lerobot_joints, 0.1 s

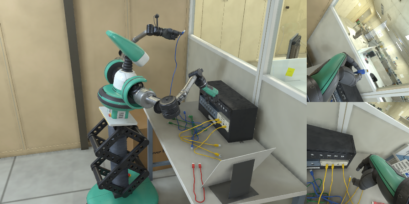R joints 130 84 -103 124 -112 86 -98, 485 -346 1048, 13 16 -98, 77 -64 0, 14, tips 15 26 124, 15 67 125, 7 44 74, -10 40 66, -21 39 59. L joints 135 55 -73 117 -114 76 -25, 502 109 1391, 69 -72 -9, -69 -68 24, 1, tips 13 -36 123, 16 -58 125, 7 -45 63, -10 -42 56, -22 -42 51. Torso joints 213. Base. Camera -490 -1685 1776, 36 84 -41, 92 -40 0
{"right_j1.pos": 130.3, "right_j2.pos": 83.5, "right_j3.pos": -102.5, "right_j4.pos": 123.6, "right_j5.pos": -111.6, "right_j6.pos": 86.3, "right_j7.pos": -97.8, "right_grip.pos": 15, "right_thumb_x.pos": 14.9, "right_thumb_y.pos": 26.1, "right_thumb_z.pos": 124.2, "right_index_x.pos": 14.9, "right_index_y.pos": 66.9, "right_index_z.pos": 125.3, "right_middle_x.pos": 6.6, "right_middle_y.pos": 43.7, "right_middle_z.pos": 74.2, "right_ring_x.pos": -9.8, "right_ring_y.pos": 40.4, "right_ring_z.pos": 65.9, "right_little_x.pos": -21.0, "right_little_y.pos": 39.2, "right_little_z.pos": 59.1, "left_j1.pos": 134.6, "left_j2.pos": 54.9, "left_j3.pos": -72.7, "left_j4.pos": 116.7, "left_j5.pos": -113.9, "left_j6.pos": 76.2, "left_j7.pos": -25.4, "left_grip.pos": 1, "left_thumb_x.pos": 12.6, "left_thumb_y.pos": -35.8, "left_thumb_z.pos": 122.8, "left_index_x.pos": 16.4, "left_index_y.pos": -58.3, "left_index_z.pos": 124.6, "left_middle_x.pos": 6.6, "left_middle_y.pos": -44.5, "left_middle_z.pos": 62.8, "left_ring_x.pos": -10.4, "left_ring_y.pos": -42.2, "left_ring_z.pos": 56.4, "left_little_x.pos": -21.9, "left_little_y.pos": -42.1, "left_little_z.pos": 51.2, "t1.pos": 213.2, "forward.pos": 0.0, "left.pos": 0.0, "turn_left.pos": 0.0}

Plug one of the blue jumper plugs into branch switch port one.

{"right_j1.pos": 130.3, "right_j2.pos": 83.5, "right_j3.pos": -102.6, "right_j4.pos": 123.6, "right_j5.pos": -111.6, "right_j6.pos": 86.3, "right_j7.pos": -97.8, "right_grip.pos": 15, "right_thumb_x.pos": 15.2, "right_thumb_y.pos": 26.5, "right_thumb_z.pos": 124.8, "right_index_x.pos": 14.8, "right_index_y.pos": 67.0, "right_index_z.pos": 125.2, "right_middle_x.pos": 6.5, "right_middle_y.pos": 43.4, "right_middle_z.pos": 73.7, "right_ring_x.pos": -9.9, "right_ring_y.pos": 40.5, "right_ring_z.pos": 66.1, "right_little_x.pos": -21.4, "right_little_y.pos": 39.4, "right_little_z.pos": 58.6, "left_j1.pos": 134.6, "left_j2.pos": 54.9, "left_j3.pos": -72.7, "left_j4.pos": 116.7, "left_j5.pos": -113.9, "left_j6.pos": 76.2, "left_j7.pos": -25.4, "left_grip.pos": 0, "left_thumb_x.pos": 17.5, "left_thumb_y.pos": -55.4, "left_thumb_z.pos": 115.1, "left_index_x.pos": 19.9, "left_index_y.pos": -37.2, "left_index_z.pos": 115.5, "left_middle_x.pos": 6.5, "left_middle_y.pos": -44.6, "left_middle_z.pos": 62.8, "left_ring_x.pos": -10.6, "left_ring_y.pos": -42.4, "left_ring_z.pos": 56.3, "left_little_x.pos": -21.1, "left_little_y.pos": -41.3, "left_little_z.pos": 51.7, "t1.pos": 213.2, "forward.pos": 0.0, "left.pos": 0.0, "turn_left.pos": 0.0}
